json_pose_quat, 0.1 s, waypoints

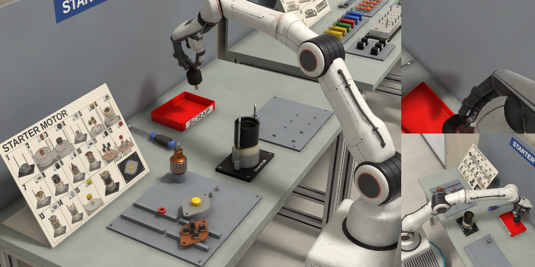R 808 -268 200, -2 -26 -96, 100 -3 -2, 15, tips 21 48 176, 34 85 178, 8 85 178, -14 61 79, -31 60 72. Base. Camera -232 1410 1109, 44 -74 -51, -86 -52 0
{"arm": {"position": [0.808, -0.268, 0.200], "rotation": [0.086, 0.709, 0.692, -0.101], "gripper": 0.015, "thumb": [0.021, 0.048, 0.176], "index": [0.034, 0.085, 0.178], "middle": [0.008, 0.085, 0.178], "ring": [-0.014, 0.061, 0.079], "little": [-0.031, 0.060, 0.072]}, "base": [0.000, 0.000, 0.000]}

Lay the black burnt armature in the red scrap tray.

{"arm": {"position": [0.827, -0.275, 0.136], "rotation": [0.103, 0.710, 0.688, -0.109], "gripper": 0.001, "thumb": [0.023, 0.075, 0.166], "index": [0.031, 0.069, 0.173], "middle": [0.008, 0.073, 0.171]}, "base": [0.000, 0.000, -0.001]}
